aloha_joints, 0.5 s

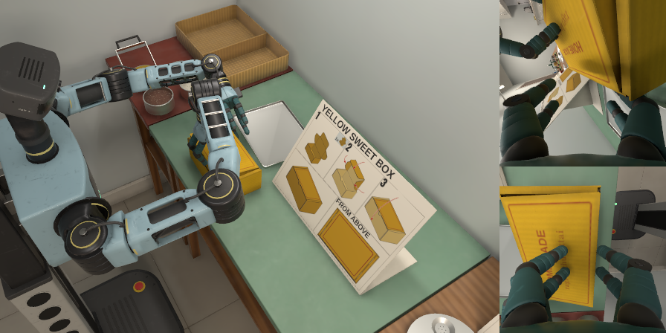R joints 98 16 -87 89 -81 96 76, 450 -5 117, -2 -1 -100, -100 5 2, 40, tips 19 -29 131, 19 28 131, -19 28 131, -19 -28 131. L joints 66 29 -57 59 -54 76 89, 579 50 109, -9 -92 -39, 26 36 -90, 75, tips 18 46 132, 19 -45 131, -19 -45 131, -19 46 131. Torso joints 641. Base. Camera 96 -804 1065, 34 56 -76, 85 -52 0
[1.150, 0.502, -0.999, 1.036, -0.945, 1.331, 1.559, 0.67, 0.018, 0.046, 0.132, 0.019, -0.045, 0.131, -0.019, -0.045, 0.131, -0.019, 0.046, 0.131, 1.713, 0.287, -1.526, 1.562, -1.422, 1.668, 1.331, 0.36, 0.019, -0.029, 0.131, 0.019, 0.028, 0.131, -0.019, 0.028, 0.131, -0.019, -0.028, 0.131, 0.641, 0.000, 0.000, 0.000]

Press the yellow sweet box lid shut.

[1.230, 0.592, -0.958, 0.957, -0.897, 1.501, 1.546, 0.67, 0.018, 0.046, 0.131, 0.019, -0.046, 0.131, -0.019, -0.046, 0.131, -0.019, 0.047, 0.131, 1.656, 0.270, -1.528, 1.482, -1.362, 1.680, 1.272, 0.39, 0.019, -0.030, 0.130, 0.019, 0.030, 0.131, -0.019, 0.030, 0.131, -0.019, -0.030, 0.131, 0.641, 0.000, 0.000, 0.000]
